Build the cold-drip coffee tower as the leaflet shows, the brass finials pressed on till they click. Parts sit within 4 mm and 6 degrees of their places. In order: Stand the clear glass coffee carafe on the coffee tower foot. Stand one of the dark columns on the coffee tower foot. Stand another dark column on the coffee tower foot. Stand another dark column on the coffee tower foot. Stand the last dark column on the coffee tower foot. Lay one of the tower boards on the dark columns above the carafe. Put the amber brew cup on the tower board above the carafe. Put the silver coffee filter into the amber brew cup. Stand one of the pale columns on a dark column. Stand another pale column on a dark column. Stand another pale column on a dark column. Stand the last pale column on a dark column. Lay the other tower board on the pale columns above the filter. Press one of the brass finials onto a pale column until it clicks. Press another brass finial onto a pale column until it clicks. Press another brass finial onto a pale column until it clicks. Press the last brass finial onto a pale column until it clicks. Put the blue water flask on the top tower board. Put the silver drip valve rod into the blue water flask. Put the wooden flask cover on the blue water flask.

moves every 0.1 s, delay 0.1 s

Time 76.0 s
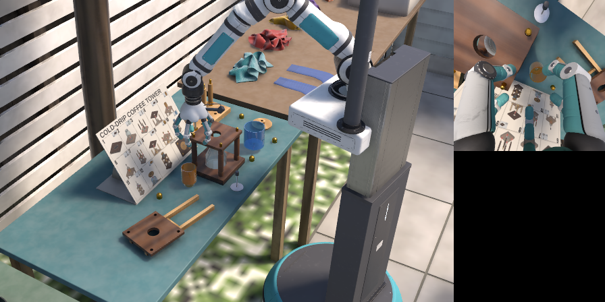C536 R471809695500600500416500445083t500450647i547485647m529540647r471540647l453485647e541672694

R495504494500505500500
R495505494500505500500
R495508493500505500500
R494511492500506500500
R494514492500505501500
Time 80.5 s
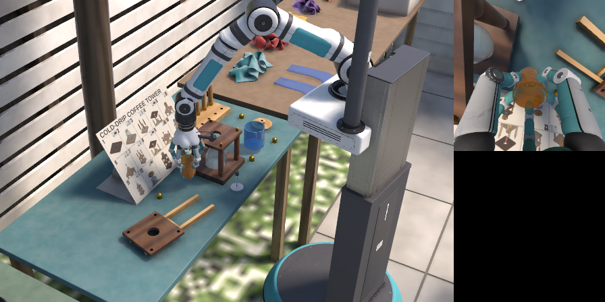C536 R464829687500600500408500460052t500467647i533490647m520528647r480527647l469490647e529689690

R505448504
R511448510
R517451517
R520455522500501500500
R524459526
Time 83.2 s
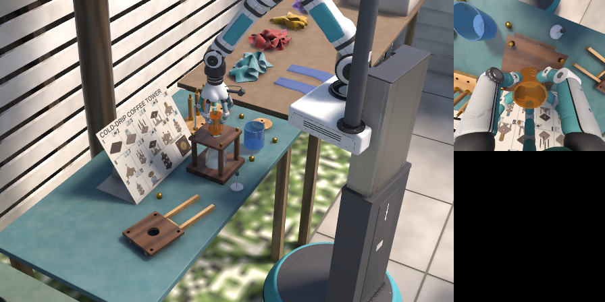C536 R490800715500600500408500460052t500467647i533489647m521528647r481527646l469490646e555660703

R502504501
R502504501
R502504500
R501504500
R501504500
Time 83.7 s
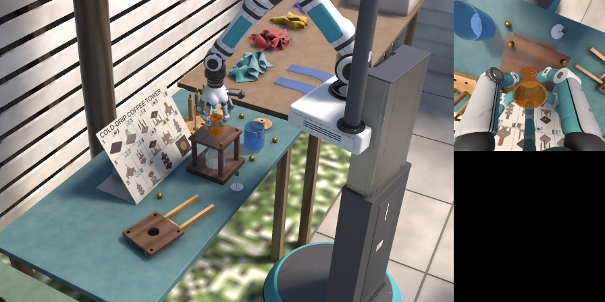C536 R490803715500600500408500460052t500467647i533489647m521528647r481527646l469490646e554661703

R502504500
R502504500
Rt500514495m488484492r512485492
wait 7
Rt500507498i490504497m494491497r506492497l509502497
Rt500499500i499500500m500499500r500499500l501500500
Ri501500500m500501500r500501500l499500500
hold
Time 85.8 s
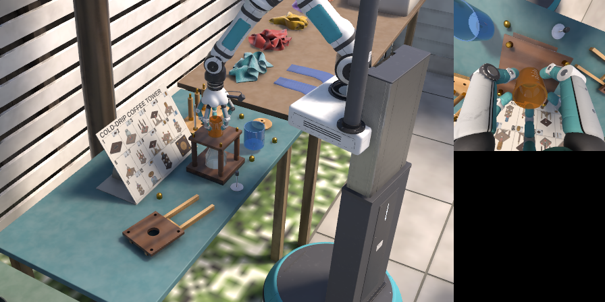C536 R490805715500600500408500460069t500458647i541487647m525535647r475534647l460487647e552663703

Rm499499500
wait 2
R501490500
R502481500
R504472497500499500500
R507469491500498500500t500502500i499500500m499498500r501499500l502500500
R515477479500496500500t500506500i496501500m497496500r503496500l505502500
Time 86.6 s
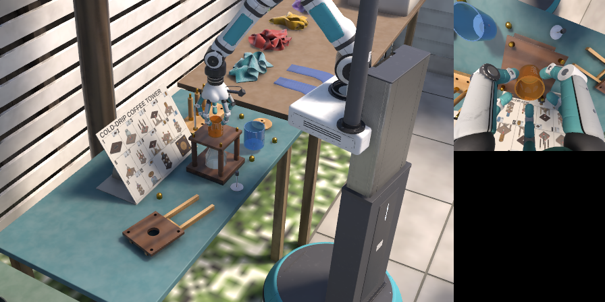C536 R490798715500600500408500460068t500458647i540487646m525534647r475534647l460487647e557659702

R523490467500494500500t500509500i492502500m495493500r505493500l509503500
R527504461500493500500t500510500i490503500m494492500r506491500l510503500
R527516460500492500500t500506500i490503500m497496500r504494500l505502500
R526526462500493500500t500505500i496502500m497496500r503496500l505502500
R523534467499494500500t500501500m499499500r501499500l501500500
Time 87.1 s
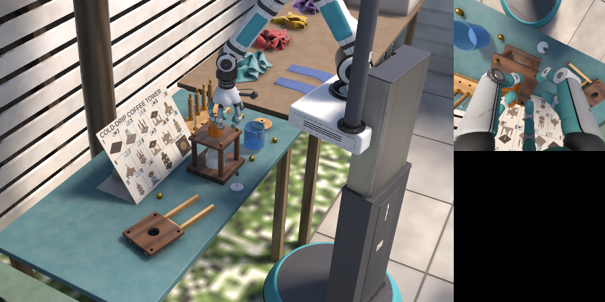C536 R501796697499600501414500450047t500469647i530490646m519526647r481526647l470490647e565653694

R519541474499495499500t500505498i496502498m496495498r504495498l507502498
R515545480499496500500t500501500i499500500m499499500r501499500l502500500
R509547488499497500500t500501499i499500499m499498499r501498499l502501499
R505545495t500504499i494502499m496495498r503495498l506502498
R502539499t500499501i499500501m500500501r500500501l500500501
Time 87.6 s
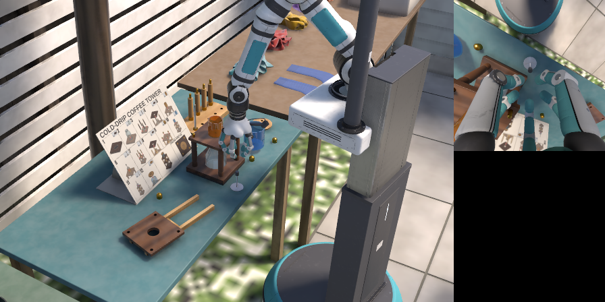C536 R510819684500600500418500442039t500473646i527491646m517523646r484523646l474492646e551663688

R502530500500500501500t500498501m501501501l498499501
R501520501
R502511500
R502504500i501500500
R501500500
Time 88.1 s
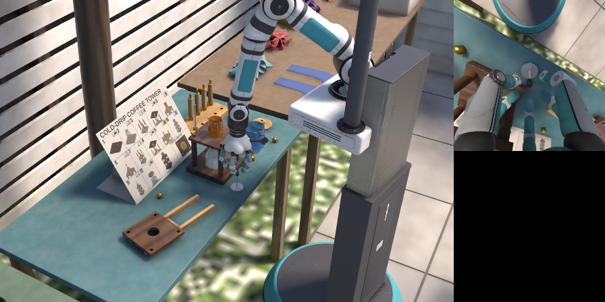C536 R510835683500600500419500442039t500472647i526491647m516522646r484522647l474491647e539674686

hold
hold
R501506501
R500513501
R500513501
R501509500
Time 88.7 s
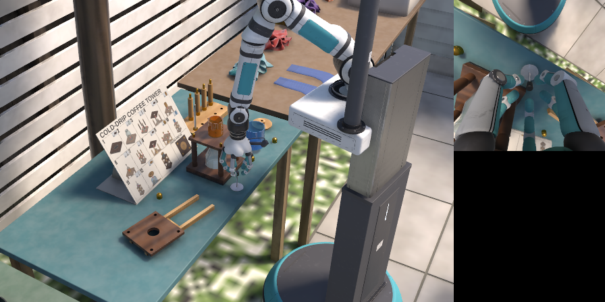C536 R510838683500600500419500442040t500472647i526491646m517522646r484522647l473491647e537677686

R502505500
hold
hold
hold
Rt500503500i497501500m498497500r503497500l503501500
Rt500505500i495501500m497496500r503496500l505502500
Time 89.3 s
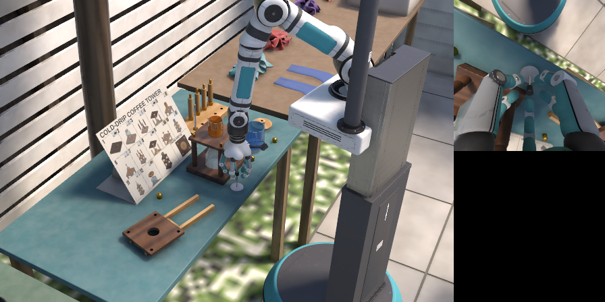C536 R510841683500600500419500442039t500472647i526491646m516522646r484522647l473491647e535679686

Rt500505500r503495500
Rt500505500i495502500m497496500r503495500l505502500
Rt500505500i495502500m497496500r504495500l505502500
Rt500505500i495502500m497496500r504495500l505502500
Rt500505500i495502500m497496500r504495499l505502500
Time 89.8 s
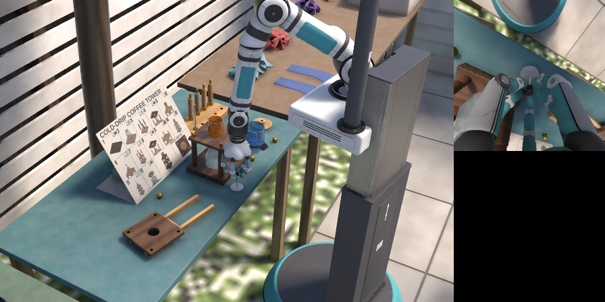C536 R510841683500600500419500442023t500480647i519494647m512517647r489515647l480494647e535679686

Rt500505500i495502500m497496500r504495499l505501500
Rt500505500i495502500m497496500r504495500l506501500
Rt500505500i494502500m497495500r503496500l506502500
Rt500501500i499500500m496495500r501499500l506502500
Rt500500499m499499499l506502499
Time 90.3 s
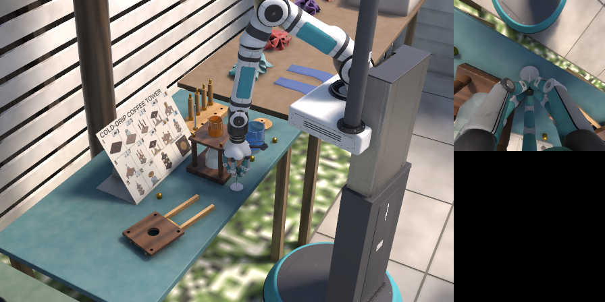C536 R510841683500600500419500442011t500486648i514496648m508511648r493510648l488496648e535679686

Rt500505497i493502496m497496496r504494496l506502496
Rt500510495i487504493m493491493r508489493l510504493
Ri486504492m492490493r508488492l511504492
hold
Ri487504493
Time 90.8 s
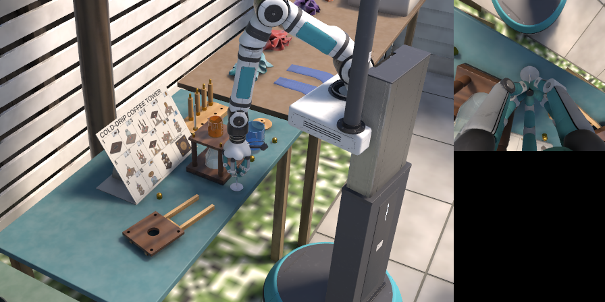C536 R510841683500600500419500442009t500487646i513496647m508511647r493509647l489497647e535679686

Rr508489493
Rl511503494
hold
hold
R501490500
R501480500
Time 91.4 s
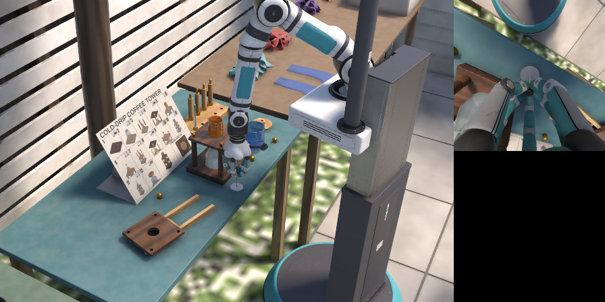C536 R510840683500600500419500442009t500487647i513496647m508510647r493509647l489496647e535679686

R502468500
R502458501
R500451502i486504492m493490493r508489492l512503492
R499448503t500510495i485505491m492489492r509488491l513504491
R497448506t500511494i483505490m491487491r510486490l515504491
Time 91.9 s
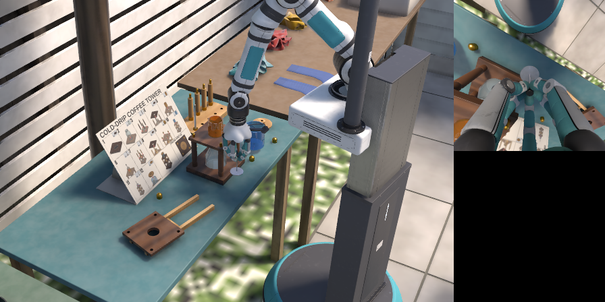C536 R510819684499600500419499442008t500487647i513496647m508510646r494509647l489496647e548665687

R495449510i483506490r511486490l515505491
R492450514t500511494
R489452518
R487455523
R484458526
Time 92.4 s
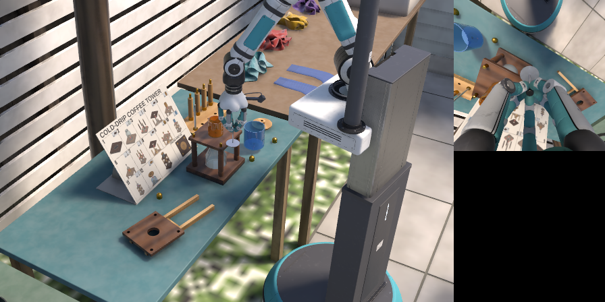C536 R505792691499600500419499442008t500488647i513496647m508510646r494509647l489496647e569651692

R481463530
R479469534
R478479536
R479490534
R485505526
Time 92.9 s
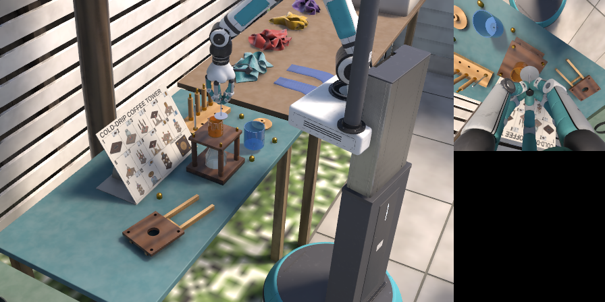C536 R494775709500600499419500442008t500488647i513496647m508510646r494509647l489496647e574649697

R491515516
R497514507
R500509502
R502504500
hold
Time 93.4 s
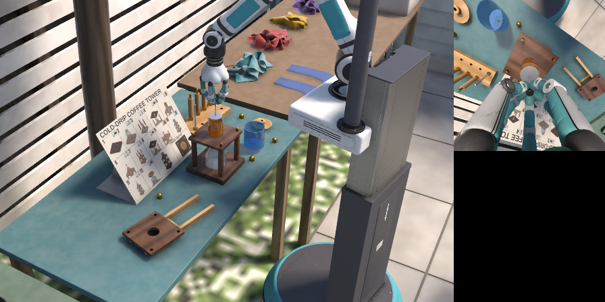C536 R490782715500600500419500442008t500488647i513496647m508510646r494509647l489496647e567653701

hold
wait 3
R502502500
R502505500
R502509500
R501510500
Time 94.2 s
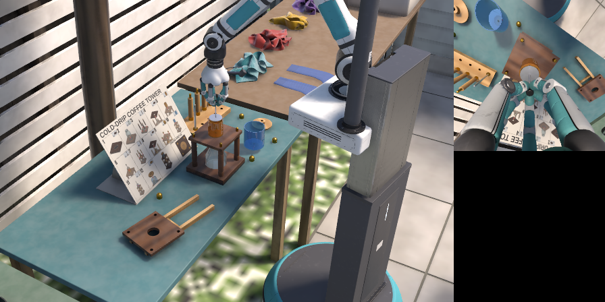C536 R490783715500600500419500442008t500488647i513496647m508510646r494509647l489496647e566653701

R502507500
hold
hold
hold
R501505500r511486488l515504490
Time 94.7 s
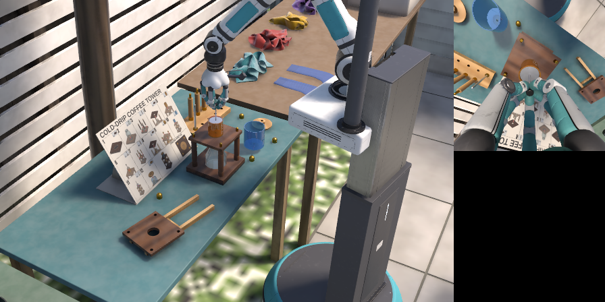C536 R490786715500600500419500442008t500488647i513496647m508510646r494509647l489496647e564654701

R501511500
R501516500
R501519500
R502519500
R502517500
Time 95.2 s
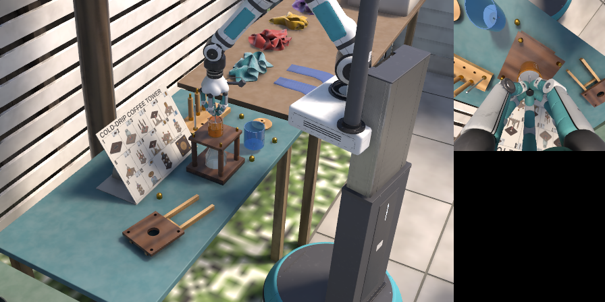C536 R490795715500600500419500442008t500488647i513496647m508510646r494509647l490496646e559657702

R502512501
R501507501
R502503500
hold
hold
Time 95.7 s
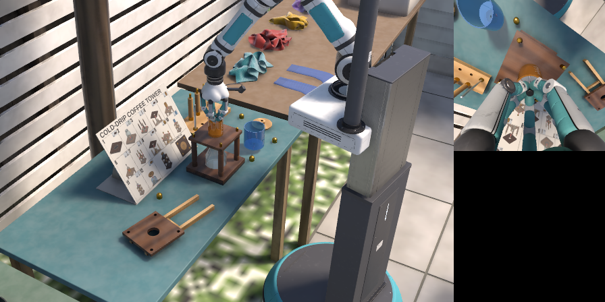C536 R490800715500600500419500442008t500488647i513496647m508510646r494509647l490496646e556660703

hold
Rt501508496i486504493m494490494r508490493l511503494
Rt500503499i495501498m498496498r503496498l504501498
Rt500499500i501500500m500501500r500501500l499500500
hold
Rt500499499m500500499r500500499l500500499
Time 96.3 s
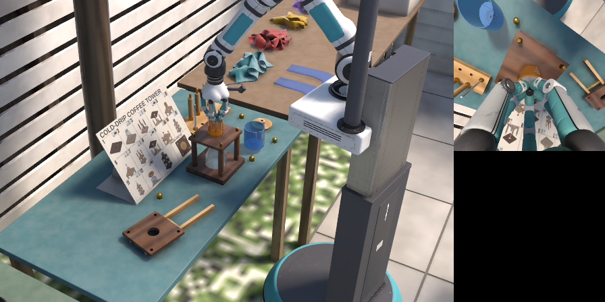C536 R490800715500600500419500442011t500486647i514496648m509511647r493510648l488496647e556660703

R501500500i501500499m501500499r500500499l500500499
Rt500497500i503499500m502502500r498502500l497499500
Rt500494500i506498499m504505500r495506499l493498499
Ri504498499m503505500l493498500
Rt500498500m501502500r497504500l496499500
Ri500499500r499501501
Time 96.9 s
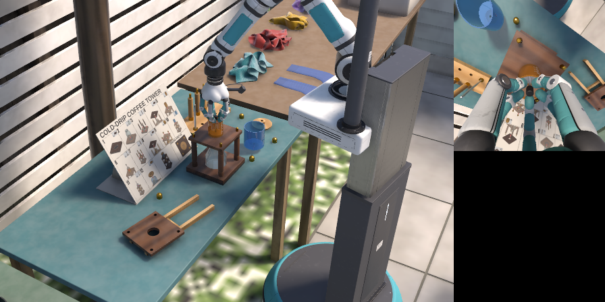C536 R490800715500600500419500442023t500480646i519494646m512516646r489515646l482494646e555660703

Ri499500500
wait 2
R502491500
R501483501t500498500i502500500m501502500r499501500l498499500
R500478505t500495500i505499500m503505500r497504500l495498500
R498476511500501500500t500491500i508497500m505507500r495507500l492497500
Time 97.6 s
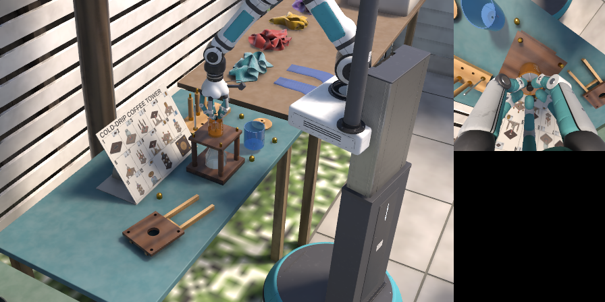C536 R489795716500600500419500442025t500479647i519494646m512516646r488516647l481494646e558658702

R493481524500503500500i507497500m505506500l493498500
R487488537500504500500
R484495544500505500500
R483500547500505500500r499501500
R484504547500505500500
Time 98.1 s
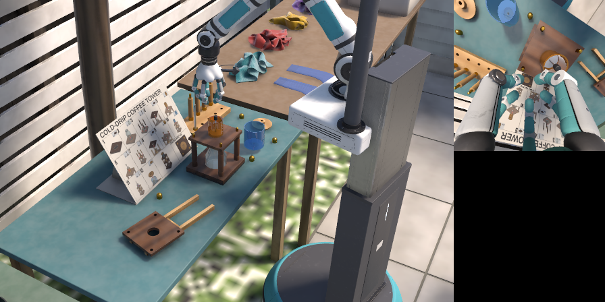C536 R483788733500600500415500448041t500471647i527491646m517523646r483523647l473491646e558659708

R484506547501505500500
R483508546501504500500
R484509546500504501500
R484511546500505501500
R484512546501505500500
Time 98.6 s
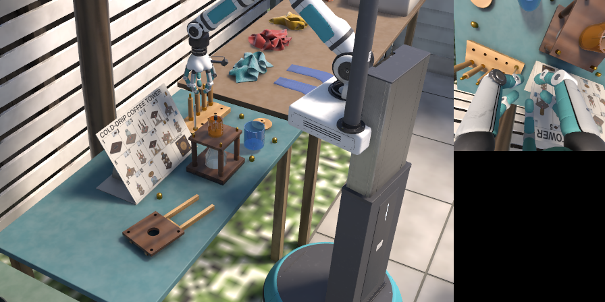C536 R473793760500600499410500455042t500471647i527491646m517523646r483523647l473491646e549670721

R484515545501505500500
R485517544501505501500
R486519543501505501500
R486521540501504501500
R489525531500503501500
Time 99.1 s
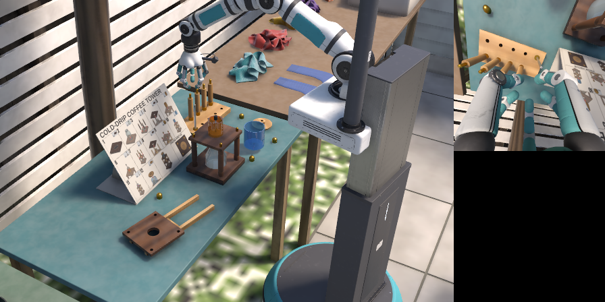C536 R464803784501600500407500464042t500471647i527491646m517523646r483523647l473491646e541690735

R493528522500502501500
R497531511
R500533503
R501531500
R501526500
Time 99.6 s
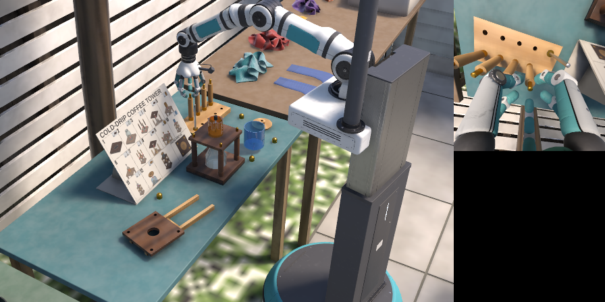C536 R461820792500600499406500466042t500471647i527491646m517523646r483523647l473491646e536709741

R502518500
R502510500
R501503500
R501500500500501500500
hold
